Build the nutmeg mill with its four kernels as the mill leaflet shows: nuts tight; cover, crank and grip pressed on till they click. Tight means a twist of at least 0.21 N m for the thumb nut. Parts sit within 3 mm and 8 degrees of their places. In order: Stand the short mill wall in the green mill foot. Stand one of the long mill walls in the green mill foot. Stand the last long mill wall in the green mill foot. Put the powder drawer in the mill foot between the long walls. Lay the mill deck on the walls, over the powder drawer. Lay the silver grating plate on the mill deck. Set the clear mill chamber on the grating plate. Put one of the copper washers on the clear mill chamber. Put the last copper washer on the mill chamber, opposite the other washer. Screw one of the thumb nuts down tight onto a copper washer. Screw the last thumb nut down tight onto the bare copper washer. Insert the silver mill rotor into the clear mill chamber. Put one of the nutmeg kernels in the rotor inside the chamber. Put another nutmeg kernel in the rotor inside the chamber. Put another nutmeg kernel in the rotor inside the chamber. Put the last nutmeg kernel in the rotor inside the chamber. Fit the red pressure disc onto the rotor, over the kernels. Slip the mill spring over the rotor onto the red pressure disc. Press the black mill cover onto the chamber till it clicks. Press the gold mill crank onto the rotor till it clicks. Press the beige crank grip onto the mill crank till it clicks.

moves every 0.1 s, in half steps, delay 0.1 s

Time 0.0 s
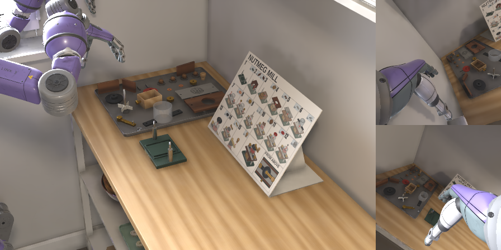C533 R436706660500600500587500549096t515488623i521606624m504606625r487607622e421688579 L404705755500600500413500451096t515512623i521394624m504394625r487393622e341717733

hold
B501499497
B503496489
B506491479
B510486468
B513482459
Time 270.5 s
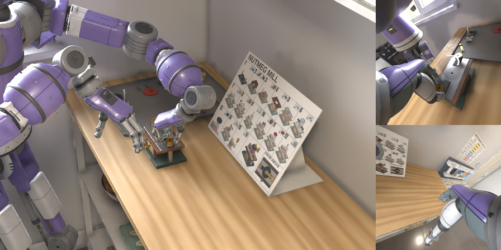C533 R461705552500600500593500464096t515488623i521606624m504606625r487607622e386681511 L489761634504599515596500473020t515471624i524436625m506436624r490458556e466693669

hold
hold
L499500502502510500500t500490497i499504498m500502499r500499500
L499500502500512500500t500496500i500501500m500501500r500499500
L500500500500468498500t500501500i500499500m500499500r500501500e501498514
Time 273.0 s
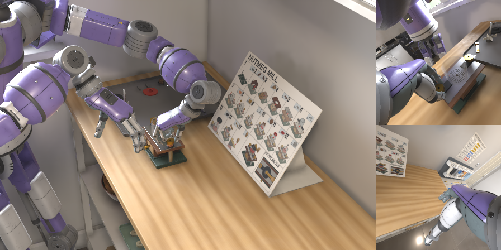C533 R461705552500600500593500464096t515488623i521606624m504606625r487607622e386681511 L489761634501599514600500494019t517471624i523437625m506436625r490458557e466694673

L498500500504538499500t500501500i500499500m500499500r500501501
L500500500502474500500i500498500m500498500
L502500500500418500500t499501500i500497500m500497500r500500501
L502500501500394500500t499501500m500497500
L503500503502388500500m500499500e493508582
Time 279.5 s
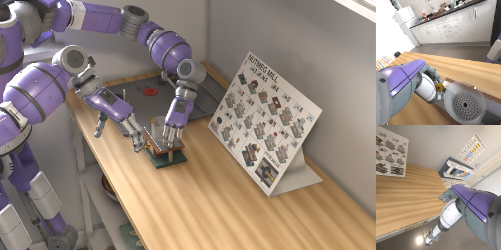C533 R461705552500600500593500464096t515488623i521606624m504606625r487607622e386681511 L489761634486599507543500590020t516470624i524436625m506435625r490460562e460695701

L497498497500616500500t499488497m500507498r500500497e537498380
L497500497502620500500t499487497r500499497
L496500499502620500500
L496500499502616501500r500499498e512488413
L496498499502614501500t499490497i499504499m500505499
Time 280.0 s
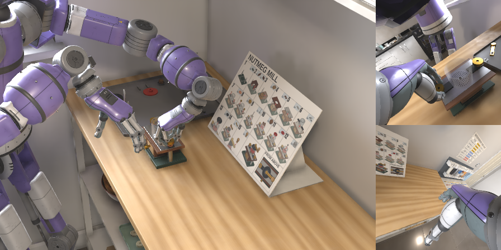C533 R461705552500600500593500464096t515488623i521606624m504606625r487607622e386681511 L489761634499599515600500504020t516471624i524437625m506435625r490459558e466694673

L496498499502580500500t500496499i500501500m500501500r500500501
L498500500502536500500t500500499i500499500m500499500
L500500500502474500500t499501500i500498500m500498500
L502500500500418500500t499501500i500497500m500497500
L502500501500392500500t500501500i500497500m500497500e496506559
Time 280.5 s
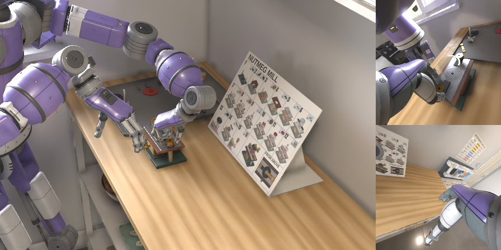C533 R461705552500600500593500464096t515488623i521606624m504606625r487607622e387681511 L488761633500599516600500497025t516474624i524434625m506433625r490459559e466694672

L503500503500390500500m500499500
L503500503500390500500
L503502503500388500500t499497500i500502500m500503500r500501508e478506610
L503500503500388498500t499495500i500504500m500505500
L501498504498390499500i500504500
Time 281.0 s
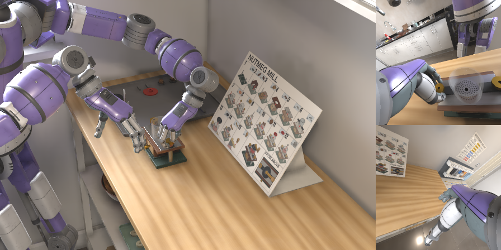C533 R461705552500600500593500464096t515488623i521606624m504606625r487607622e386681511 L489761634487599510553499585023t515473624i524434625m506434625r490460565e461695698

L499498504498406500500t500498500i499500500m500501500r500500501
L500498502498424500500t501493498i499502499m500504498r500500498e469484567
L500500500498468499500t502488496i499505498m500507496r500500497
L500500500498512499500t502487496m500508496r500500497
L501500498500560500500t501489497i500505499m500507497r500500497
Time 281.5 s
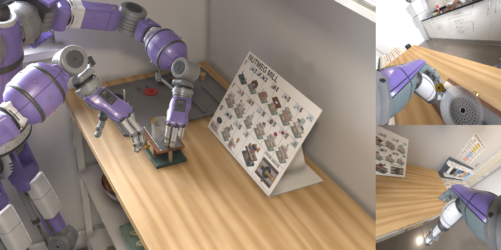C533 R461705552500600500593500464096t515488623i521606624m504606625r487607622e386681511 L489761634484599502510500600020t516470624i523435625m506435625r490460563e456694710

L499500496500596500500t500492498i500504499m500506498r500500497
L499500496500612500500t499491498r500500497e543504389
L497498497500618500500t498490497i499505499m500507498r500499497
L495498497502620500500t499488497r500499497
L496498499502616501500t499487497i499505499
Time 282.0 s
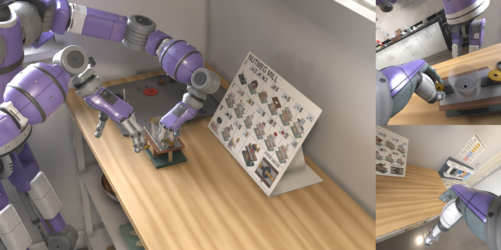C533 R461705552500600500593500464096t515488623i521606624m504606625r487607622e386681511 L489761634492599512584500555020t517470624i523436625m506435625r490459559e464695689

L496500499502616501500t499486496r500499498e511484411
L496500499502610500500t499490497i500503499m500505498
L496498501502580500500t500496499i500501500m500502500r500500501
L498498500502536500500t500501500i500499500m500499500
L500500500502474500500t500501500i500498500m500498500
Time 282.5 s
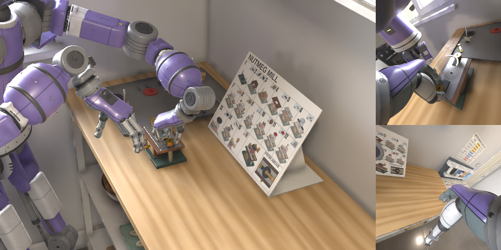C533 R461705552500600500593500464096t515488623i521606624m504606625r487607622e387681511 L489761634504599515595500469021t517472625i524436625m506436625r490459558e467693669

L502500500502418500500t499501500i500498500m500497500
L502502501500394500500t499502500i500497500m500497500e496508559
L503502503500390500500
L503500503500388500500i500499500
L503500503500388500500t499496500i500502500m500503500r500501508
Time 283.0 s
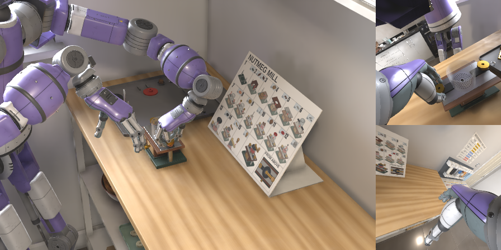C533 R461705552500600500593500464096t515488623i521606624m504606625r487607622e386681511 L489761634491599514583500556028t516475625i524433625m506432625r490459558e464696685

L503498503500390498500t499494500i500504500m500505500e468496615
L501500506500390498500m500505500
L499498504498406499500t500497499i499500500m500501499
L499500502498426500500t502492497i499502499m500502498r500500499
L498500500498466500500t503487496i499505498m500505497r500500497
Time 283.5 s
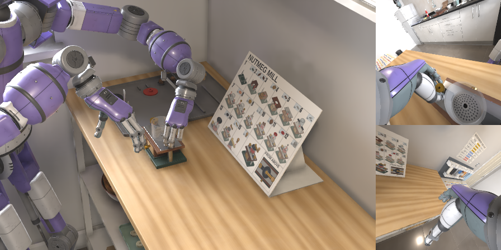C533 R461705552500600500593500464096t515488623i521606624m504606625r487607622e386681511 L489761634484599503508499600022t514471624i523434625m506434625r490460566e456694710

L500500500498510500500t504486496i500506498m500506498
L500500498498560500500t503489497i500505499r500500497e527504450
L497500497500598500500t502492498i500504499m500504499r500500497
L497500495500614500500
L495500497500618500500t501490498i499505499m500504499r500500497
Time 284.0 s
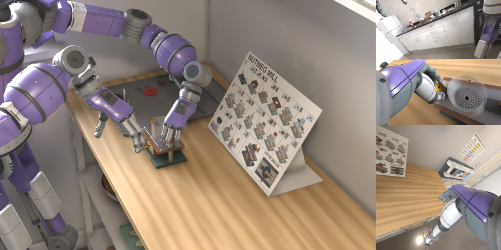C533 R461705552500600500593500464096t515488623i521606624m504606625r487607622e387681511 L489761634488599509561500579020t516471624i524435625m506436625r490460561e462696695

L493500498502618500500t501488497i499506499e527490382
L494500499502618500500t501486496m500505498r500499497
L494500501502616500500
L494500501502610500500r500499498
L497498503504568499500
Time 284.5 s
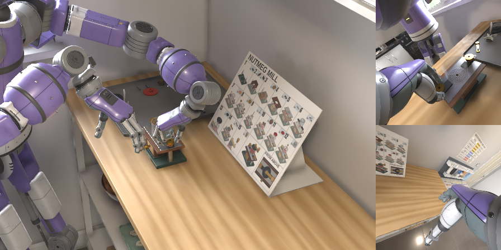C533 R461705552500600500593500464096t515488623i521606624m504606625r487607622e386681511 L489761633502599514599500485020t516471624i524436625m506437624r490459557e466694671

L499498502504526499500
Lm500503499r500499499
hold
L499500504500502500500t501489497i499504499m500502499
L499500504500510500500t500496499i500501499m500501499
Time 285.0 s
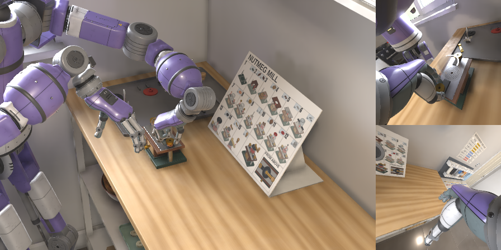C533 R461705552500600500593500464096t515488623i521606624m504606625r487607622e386681511 L489761633504599515596500473020t516471624i523435625m506436625r490457556e466694669

L499500504502510500500t500501500i500499500m500499500r500501501
L499500502501468498500t500501500i500499500e503496512
L502500501501418498500t500501500i500498500m500498500
L505500503500396500500t500501500i500497500m500497500
L503502505500388500500t501501500i500498500
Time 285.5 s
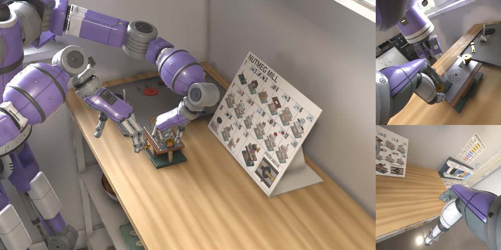C533 R461705552500600500593500464096t515488623i521606624m504606625r487607622e386681511 L488761634497599516599500516026t515474624i523433625m506434624r490458557e466695675

L503500503500386500500e488506602
L503500503500384500500t500496500i500502500m500501501r500501509
L503500503498388500500t499494500i500504500m500503501
L503498503498390499500m500504501
L501498504498402499500t500499500i500504501m500500499e460486596
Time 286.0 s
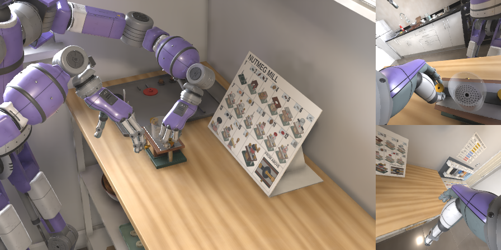C533 R461705552500600500593500464096t515488623i521606624m504606625r487607622e386681511 L489761634485599507537499593022t514472625i524434625m506434626r490459565e459696703

L500500502498422500500t502494498i500502499m500503498
L500500500498464500500t503489497i499504499m500505498r500500497
L500500500498510500500t503484496i499505498m500507498
L500500498500560500500t503485496r500500497
L497500497500596500500t503487496i499506498r500500497
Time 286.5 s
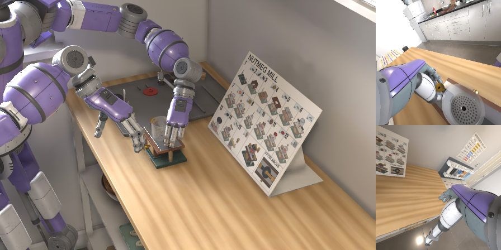C533 R461705552500600500593500464096t515488623i521606624m504606625r487607622e386681511 L489761634484599503516500599020t515470624i524434626m506435625r490459563e456694710

L495500495500612500500t502490497m500505498e543504389
L495500497500616500500t501488497r500500497
L496500499502618500500t501486496i499506498r500499497
L494500499502618500500t501485496i499507498m500505499e520488394
L494500501502618500500r500499498
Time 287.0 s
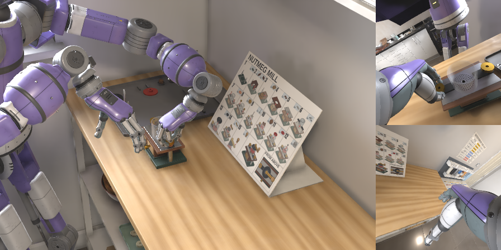C533 R461705552500600500593500464096t515488623i521606624m504606625r487607622e386681511 L489761633496599514597500526020t516471624i523436625m506437624r490458558e466695677

L494500501504612499500t501488497i500505499m500503499
L497500503504582499500t500496499i500501499m500501499r500501500
L499500502502538500500t500501500i500499500m500499500r500501501
L501500504502472500500i500498500m500498500r500500501
L503500503502418500500t500501500i500498500m500497500e500504533
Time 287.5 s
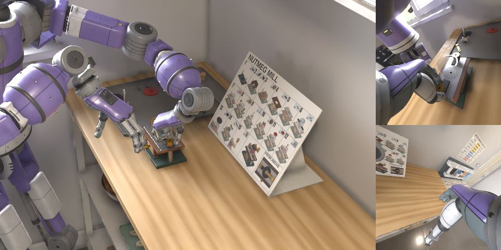C533 R461705552500600500593500464096t515488623i521606624m504606625r487607622e386681511 L488761633504599515598500478023t515474625i523434625m506436625r490459558e466694670

L503502503500394500500t500501500i500497500m500497500
L505500503500386500500i500499500
L502500501500388500500t500501500e486508596
L503500503500386500500t499495500i500501501m500502501r500501508
L503500503500388500500i500503501m500504501
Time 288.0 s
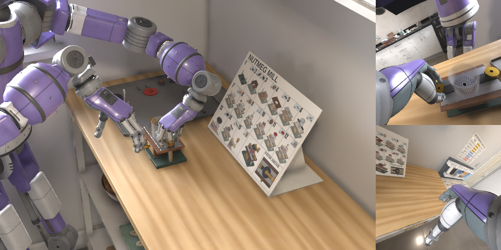C533 R461705552500600500593500464096t515488623i521606624m504606625r487607622e386681511 L489762634489599512570499571026t515474625i523433625m506433625r490459560e463696691

L503498503498388499500i500504500m500504500r500501506e460494613
L501498504498404499500t501497499i500501499m500502499
L499498504498426500500t503491497i500503499m500503498r500500499
L498500500498464500500t503486496i499505498m500506497r500500497
L500500498498510500500t503486496i499506498m499507497
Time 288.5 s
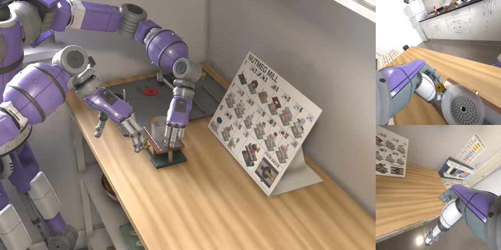C533 R461705552500600500593500464096t515488623i521606624m504606625r487607622e386681511 L489761634484599502505499600020t514470624i524434625m507435625r490460565e455694711

L499500496498558500500t503486496i499507498r500500497
L499500496500596500500r500500497e540508412
L497500497500612500500r500500497
L495500497500616500500r500500497
L493498498502620500500e527492382
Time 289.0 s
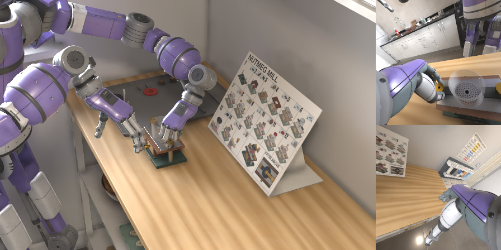C533 R461705552500600500593500464096t515488623i521606624m504606625r487607622e387681511 L489762634490599511576500565019t515470624i523435625m505436625r490460560e464696689

L494500499502620500500r500499497
L494500499502618500500
L494498501502610500500t501489497i499504499m501503499e508484438
L497498503504578499500t500496499i500501500m500501500r500501501
L499500502504536499500t499500500i500499500m500499500r500501502
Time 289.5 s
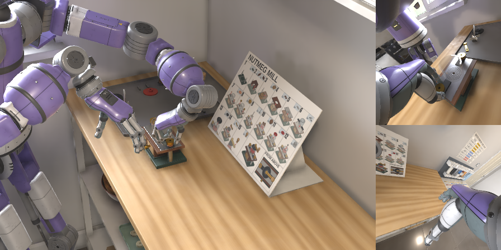C533 R461705552500600500593500464096t515488623i521606624m504606625r487607622e386681511 L488761633504599515596500472021t516472624i523435625m506437625r490459557e466693669

L500500502502472500500t499501500i500498500m499498500
L502500501500418500500t500501500i500498500m500497500
L503502503500394500500t500501500i500498500m500497500
L503502505502386500500i500499500e494508584
L503500503502388500500t501500499i500501500
